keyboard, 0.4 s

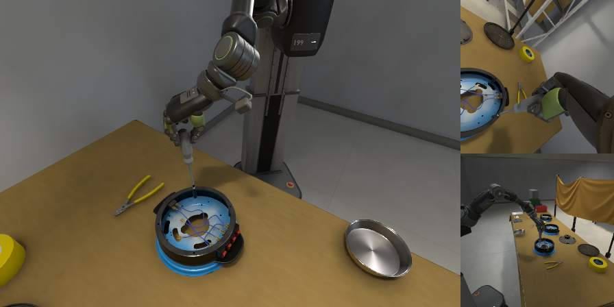R -102 318 413, -7 99 12, -98 -4 -18, 18, tips 18 32 113, 25 65 113, 9 66 114, -12 41 61, -26 46 51. Camera 579, 1 66 75, 100 -2 0

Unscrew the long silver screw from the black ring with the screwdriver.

> d2 s3 q45 x15
